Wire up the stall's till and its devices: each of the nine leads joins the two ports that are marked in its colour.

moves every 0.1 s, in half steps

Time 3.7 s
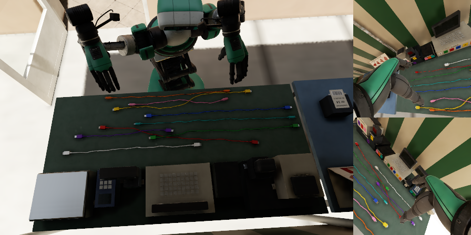C569 R437665358501600499537499407096t515488623i521606624m504606625r487607622l472604602e400690412 L547670366500600500463500593096t515512623i521394624m504394625r487393622l472396602e564677448

hold
Lm500502500
Li498500500m500519499r500511501l500502501
Li496500500m500544485r500542494l502524507
Li495500500m501555462r502564467l506554496
Lm502542456r503552448l507561468
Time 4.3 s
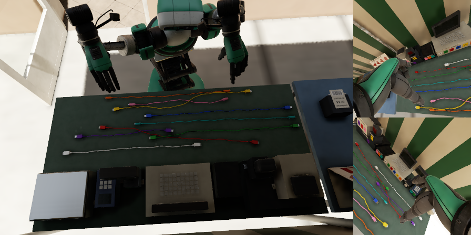C569 R437665358501600499537499407096t515488623i521606624m504606625r487607622l472604602e400690412 L547670366500600500463500593076t515512623i517395624m505447600r488449603l476437606e564677448

Li498500500m502518468r502524456l504538454
Lm501504487l502512463
Lm501501494r500500495l500500483
Lm500500496r500499495l501500494
Rm500498500 Lr500499496
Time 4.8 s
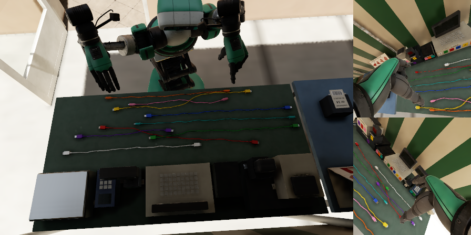C569 R437665358501600499537499407096t515488623i521606624m504606625r487607622l472604602e400690412 L547670366500600500463500593072t515512623i516395624m506456575r490460568l479461560e564677448

Ri498500500m500481499r500489501l500498501 Lm500500498
Ri496500500m500456485r500458494l502476507
Ri495500500m502445462r502437467l506446496
Rm502458456r503449447l507439468
Ri498500500m502482468r502476456l505461455
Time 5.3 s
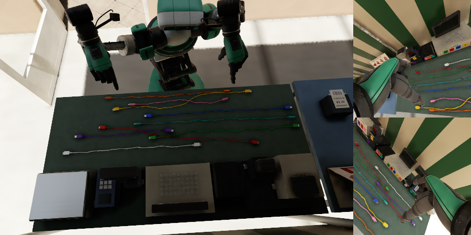C569 R437665358501600499537499407072t515488623i516604624m506545585r490540581l478542587e400690412 L547670366500600500463500593072t515512623i516395624m506456574r490460567l479461559e564677448

Rr501496479l501489465
Rm500499494l500501483
Rm500500496r500500498
R500494503r500501496l501500497 L500494503
R498484504e500488503 L498482504e498494497
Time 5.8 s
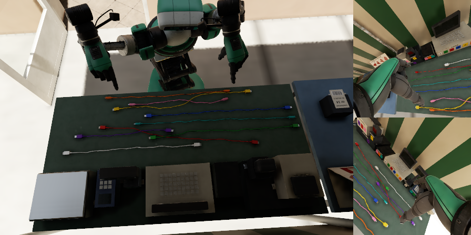C569 R437665358501600499537499407072t515488623i516605624m506544575r490540568l479539560e400690412 L547670367500600500463500593072t515512623i516395624m506456574r490460567l479461559e563677448

R498470507497500500500r500500498e498474504 L498468507499500498500e496484495
R497456510r500500499e495460507 L496454508497500500500e493470498
R496450508e501454504 L498448507e482464499
R498440504e510446503 L498440504e466454501
R500446500e508448501 L500446500e465452504
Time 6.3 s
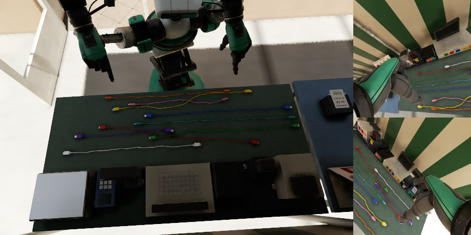C569 R437654360501600498537498407072t515488623i516605624m506544575r490540567l479539560e401680413 L546658368500600499463501593072t515512623i516395624m506456574r490460567l479461559e559669448

R502454499e504454502 L499454498e475454507
R500458500e500458503 L502458499e481456508
R500456500e502456503 L502456499e478456507
R500454500e502456503 L500454500e475452510
R500454500e502456503 L499454498e470450511
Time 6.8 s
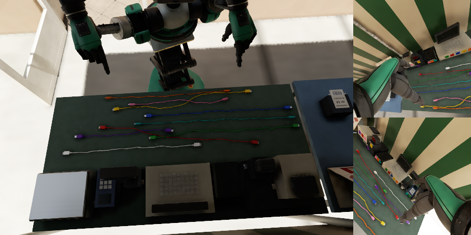C569 R437640360501600498537498407072t515488623i516605624m506544575r490540567l479539560e402667414 L546645368500600499463501593072t515512623i516394624m506456574r490460567l479461559e552657450

R500456500e502456503 L500456497e467448513
R502458499e502456503 L500456497e458446515
R502456499e505454503 L502452499e445442520
R502454499e505452503 L499450498e458444518
R500454497e505452503 L497444505499500498500e480446516
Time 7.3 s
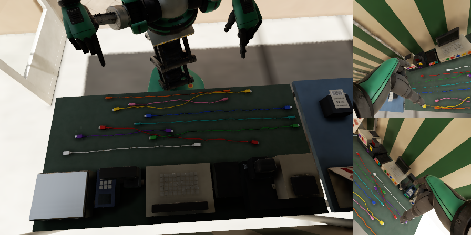C569 R437629359501600498537498407072t515488623i516605624m506544575r490540567l479539560e403655415 L546633368500600498464502593072t515512623i516394624m506456574r490460567l479461559e541643454

R502456499e505454503 L495436514499500498500e492446516
R503454498e508452504 L493426521498500497500e492442522
R503456498e505454503 L493426521496500498500e492442522
R500466497500500500500e498460504 L492438516e492446516
R500478497e497472502 L493458511e495462509
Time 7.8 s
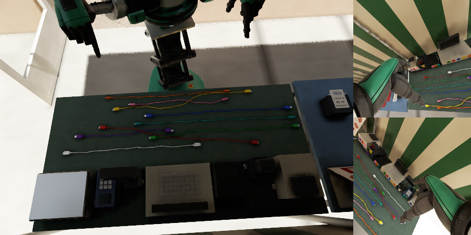C569 R437619359501600499537498407072t515488623i516605624m506544575r490540567l479539560e404644416 L544617373502600495464505593072t515512623i516394624m506456574r490460567l479461559e539628459

R501490494e498486501 L497480505500500500500
R501500494
R500500497501500502500
hold
R501496504500500500500 L500496503
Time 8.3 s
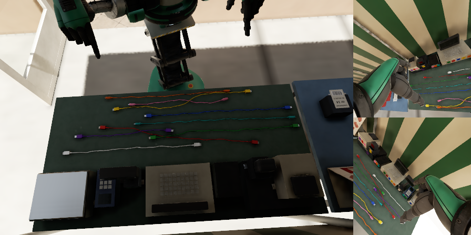C569 R437619358500600499537499407072t515488623i516605624m506544575r490540566l479539560e404642416 L544616373502600495464505593072t515512623i516394624m506456574r490460567l479461559e539626459

hold
L498500501
L502510493502500496500
L508528484505498493500e507514487
L512546473509498488500e517526476
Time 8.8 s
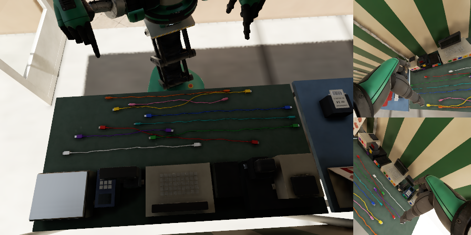C569 R437618358501600499537499407072t515488623i516605624m506544575r490540566l479539560e404642416 L545619371505600498463504593072t515512623i516394624m506456574r490460567l479461559e539627458

L516564465512500486500e521538468
L516582459514500482500e524548463
L516602455514500479500e528560458
R500498500 L514616453516502475500e532572460
L511628456516504475500e531584455
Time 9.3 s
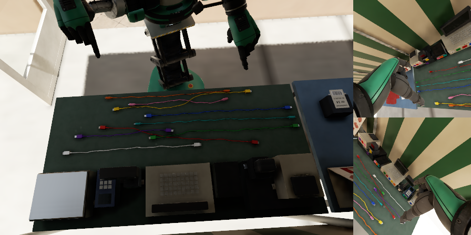C569 R437618358501600499537499407072t515488623i516605624m506544575r490540566l479539560e404642416 L549644360523597510464499593072t515512623i515394624m506456574r490460567l479461559e546640449

L509638463516506475500e535594457
L504648469516508475500e534606466
L498650478513510475500e529612469
L493650488512510476500e525618480
L493644498507508477500e521620488
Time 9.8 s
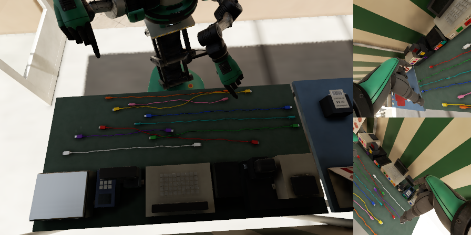C569 R437618358501600499537499407072t515488623i516605624m506544575r490540566l479539560e404642416 L550681355545588518471495596072t515512623i515394624m506456574r490460567l479461559e554667440

L493634508506508478500e520616500
L491624517502508480500e516612508
L490614526502506483500e512604516
L488598530500506487500e509594521
L486586531499506488500e506584523
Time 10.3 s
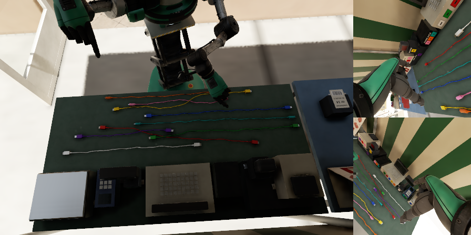C569 R437618358501600499537499407072t515488623i516605624m506544575r490540566l479539560e404642416 L548710360558580516477498597072t515512623i515394624m506456574r490460567l479461559e558695443

L486570531498504491500e503572523
L488556530499502493500e499558521
L491540525499502496500e499544518
L494526518e498530514
L497514510
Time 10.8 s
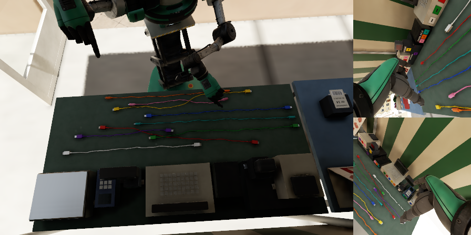C569 R437618358501600499537499407072t515488623i516605624m506544575r490540566l479539560e404642416 L546722366562577513479500598072t515512623i515394624m506456574r490460567l479461559e558709448

L498504504502500499500
hold
hold
L500500500
hold
R500504497
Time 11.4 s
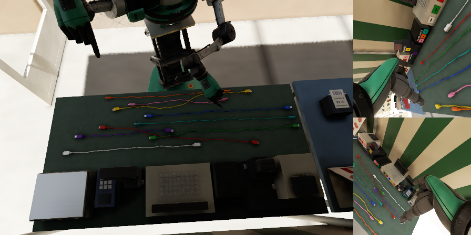C569 R437618358501600499537499407072t515488623i516605624m506544575r490540566l479539560e404642416 L546722366563577514479500598072t515512623i515394624m506456574r490460567l479461559e558710448

R503512490501502502500
R504526482501504504500
R505540474501504507500e500524484
R506554465502504509500e501534482
R508566461502506509500e500540477
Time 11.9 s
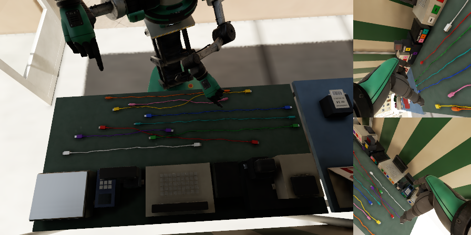C569 R438628352495600500534502406072t515488623i516605624m506544575r490540566l479539560e404647413 L546722366563577514479500598072t515512623i515394624m506456574r490460567l479461559e558710448

R507576457501508512500e497546480
R506588455500508513500e492552481
R504600456500508516500e487560487
R502606458498506517500e487564487
R500614462498506520500e486570488
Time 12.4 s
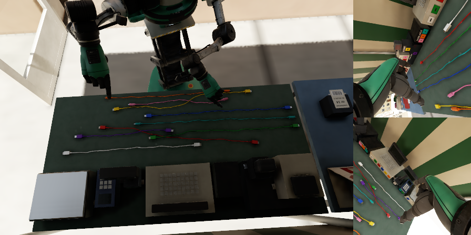C569 R439652340483598500527505404072t515488623i516605624m506544575r490540566l479539560e402661409 L546722366563577514479500598072t515512623i515394624m506456574r490460567l479461559e558710448

R498616468496506521500e485572497
R494622477496506521500e480572503 Le500504500
R492620483495504519500e478568507
R491620489493502521500e475572514
R492610496492500522500e475564520
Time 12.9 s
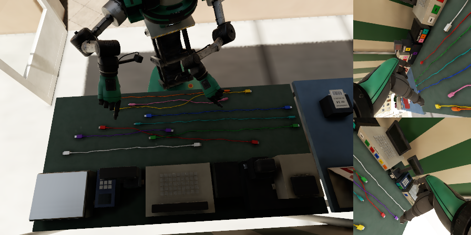C569 R437680335467594497523505403072t515488623i516605624m506544575r490540566l479539560e397679410 L546722366563577514479500598072t515512623i515394624m506456574r490460567l479461559e558710448

R489608506492498522500e473556524
R490602513493496521500e473552527
R492592519492494519500e472544529
R494582522492494519500e475538530
R495574526494492518500e476534531
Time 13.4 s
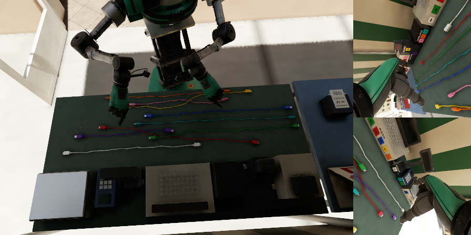C569 R434707338449585488526502403072t515488623i516605624m506544575r490540566l479539560e390691417 L546722366563577514479500598072t515512623i515394624m506456574r490460567l479461559e558710448

R497564528494492515500e478526530
R499556528493490513500e479522529
R501546527494490512500e481516525
R501540524496492511500e483512521
R502530522496494508500e488508517
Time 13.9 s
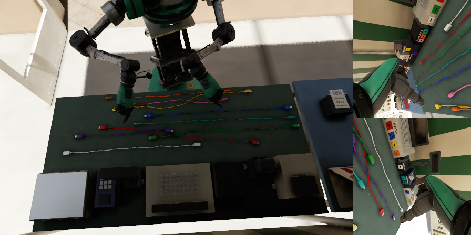C569 R433718344442579480533500406072t515488623i516605624m506544575r490540566l479539560e384697424 L546722366563577514479500598072t515512623i515394624m506456574r490460567l479461559e558710448

R504524518498494507500e490504513
R503514513498494504500e493502511
R500510510
hold
hold
hold
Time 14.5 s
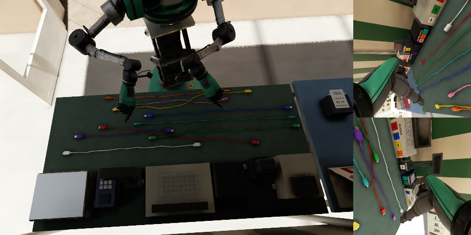C569 R434722347440577477536500407072t515488623i516605624m506544575r490540566l479539560e382697426 L546722366563577514479500598072t515512623i515394624m506456574r490460567l479461559e558710448

R498516484t500504501i500496501 L494514502t500496501i500504501
R491532466t500510501i500491501 L488532504t500490501i500509501
R483552445t500511501i500489501 L481552505t500489501i500511501
R477562432498500501500t500513500i500487500 L475564504t500487500i500513500
R478570426t500512500i500487500 L471570505t500488500i500513500e490522510
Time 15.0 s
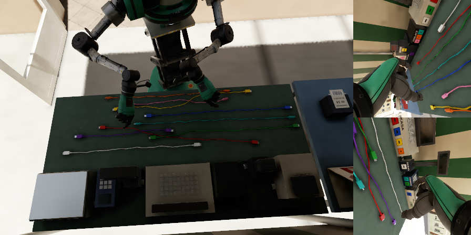C569 R431731337440577477536500407053t515500624i516593625m506544575r490540566l479539560e385701425 L542732367563577514479500598053t515500624i516407625m506456574r490460567l479461559e556714450

R479568428t500513500i500487500 L472568507t500487500i500513500e497512505
R482556438t500514500i500487500 L478558507t500486500i500513500e498508504
R486542453498498501500t500512500i500488500 L484544505t500488500i500513500
R492524473t500510500i500490500 L490524503498500501500t500490500i500510500
Rt500508500i500496500 Lt500492500i500504500
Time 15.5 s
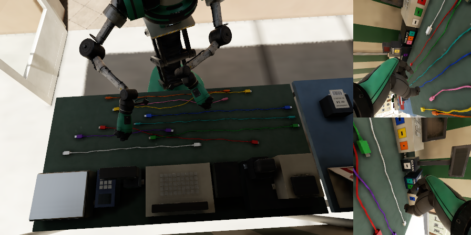C569 R427745323440576477536500407025t515519624i516573625m506544575r490540566l479539560e391707422 L537745368563577514479500598024t515481624i516427625m506456574r490460567l479461559e555717451

Rt500502500i500497500 Lt500499500i500503500
R501498502500500500500t500502500i499498500 Lt500498500i499502500
Rt500504499i500494499m500500499r500500499l500500499 Lt500496499i500506499r500500499
Rt500501500i500499500m500499500 Lt500499500i500501500 B500500499
Rt501512498i501489498m500500499r500500499l500500499 Lt500490498i501509498m500500499 B504497490
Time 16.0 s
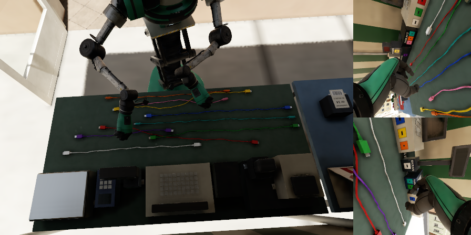C569 R427745323440576477536500407016t515524624i516568625m506544574r490540566l479539559e391707422 L537745368563577514479500598016t515476624i515432625m506457574r490460566l479461559e555717451

Rt502524493i503477493m500500497r500500497l500500497 Lt502478494i503520494m500500497r500500497l500500498 B510491474
Rt499498501i499502501m500501500r500500501l500500501 Lt500501501i500497501m500500501r500500501l500499500 B517484456
Rt499490502m500500501r500500501l500500501 Li498490502r500500501l500500501 B522479442
Lm500500502 B525476434
B525475432
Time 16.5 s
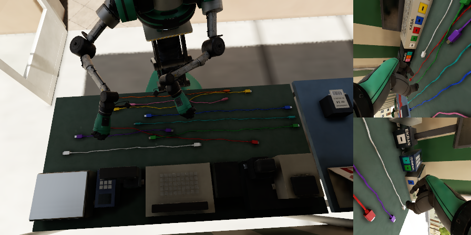C569 R395745324437576487521500402015t515526624i515568626m506544574r490540566l479539559e376707427 L511745351564577504494500600015t515474625i515431625m507457575r490460566l479461560e542717430

Ri500502500 Lt500502500 B522477438
B518482449
B512488466
B506495484
R505494503
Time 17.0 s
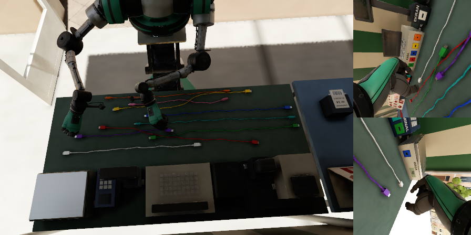C569 R364745329436577496506500400018t515524624i515570626m506544574r490540566l478539559e361707434 L482745338564576494510500600018t515476625i515430625m507457575r490460566l479461560e525717412

hold
hold
hold
hold
hold
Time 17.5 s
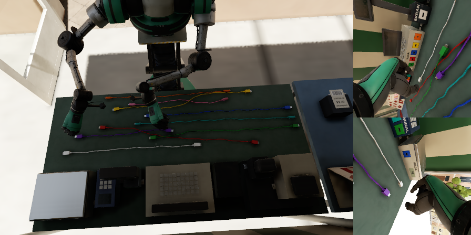C569 R365745330435576496506500400018t515524624i515570626m506544574r490540566l478539559e361707434 L483745338564577494510500600018t515476625i515430625m507457575r490460566l479461560e526717412

hold
hold
R502516499t500499500 L500518503
R502538496 L497540502
R502564496 L495564504e499516511
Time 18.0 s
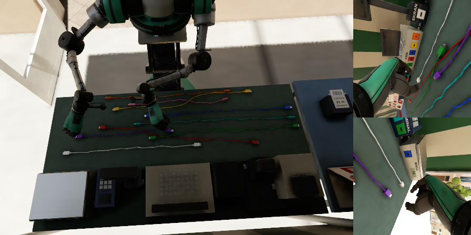C569 R365748329435576496506500400018t515523624i515570626m506544574r490540566l478539559e362709434 L483749339564577494509500600018t515476625i515430625m507457575r490460566l479461560e526718413

R503574495 L495576504e502508506
R503580498 L497584502500502500500e499510506
R503576498499498498500 L498580501e497508505
R502562499 L498566501e496502501
R500544500 L498546501e498492497
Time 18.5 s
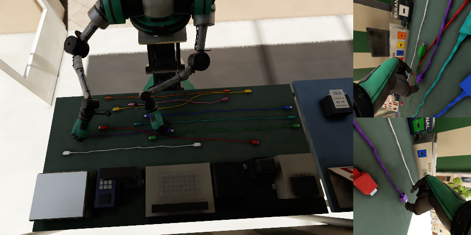C569 R365767328436577496506500400018t515523624i515570626m506544574r490540566l478539559e366715434 L483768339564576493510500599018t515476625i515430625m507457575r490460566l479461560e525720414

R501530502 L498528501e499492496
R501518502 L500518500e499494496
Le500496497
L500502500
hold
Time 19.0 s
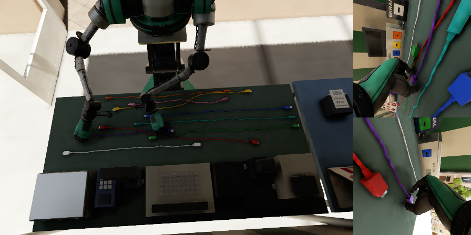C569 R366771329436577496507500400018t515523624i515570626m506544574r490540566l478539559e367716434 L482772339564577493510500599018t514476625i515430625m507457575r490460566l479461560e524719413

Lt501501500
Rt500503500i500496500 Lt501496500i500502500
R500500500t500505500i500494500 Lt501494500i500504500
Ri500494500 L502502499e503494495
R497502500t500504500i500494500 L502504499t501494500i500504500e504490492
R497502500t500504500i500494500 Lt502495500i501505500e502490493
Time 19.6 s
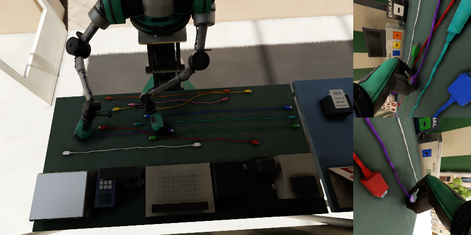C569 R365771329436577495507500400010t515528624i515563626m506544574r490540566l478539559e367716434 L482772339564577493510501599011t513471625i515433625m507457574r490460566l479461560e525718413

Rt500504500i501493500 Lt502495500
Rt500504500i501493499 Lt502494500i501506500
Rt500503499i501494498 Lt502494500i501506500
Rt501509497i502489496m500500498r500501498l500500498 Lt502494500i501507500
Rt501514495i502485494m500500497r500500497l501500497 Lt502496498i501505498
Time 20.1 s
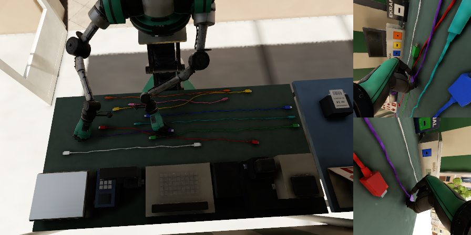C569 R365771329436577495507500400007t515530624i516559626m506544573r490541565l478539558e367716434 L482772339564577493510501599005t514467625i515436627m507457574r490460566l479461560e525717412

R500500500m500500497 L503504500t502491497i502511497m500500498r500500498l500499498
R501482502500498500500t501515496m500500497r500500497l501501497 L503488500t502485495i502515495m500500497r500500497l501500497
R501464502500494500500m500500497r500500497 L501468502500504500500t502485495i502516495m500500497l501500497
R499448506500482500500t501510498i502490497m500500497l500500498 L498450504500516500500t502487496i502513496m500500497r500500497l501499497
R501444512500470500500t501506498i501494498m500500497r500500497l500500498 L497444510500526500500t501491497i501508497m500500497r500500497l501499497
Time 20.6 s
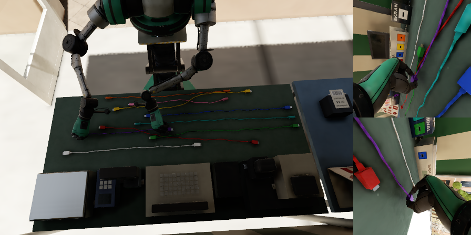C569 R365764329436577490515500401007t515530624i516559625m506544568r490540561l479540555e364713436 L482766339563577488517500598004t514466624i515437626m507456571r490460563l479460556e528716411

R502444516500464500500t501508498i501493498m500500497l500500498 L498444514500534500500t501493498i501507498m500500497r500500497
R504446518500462500500t501509498i501491498m500500497r500501497l500501498 L497446515500536500500m500500497r500500497l500500498
R504448518502460499500t501511497i502490497m500500497l500501498 L497448515502534499500t501491498i501509498m500500497l500500498
R503448520502460499500t501512497i502488496m500500497 L495446516502534499500t501490497i502511497m500500497r500499497
R503448520502460499500t501513496i502486495m500501498r499501499l500501499 L496446518500534500500t501492498i502509498m500500497l500499499
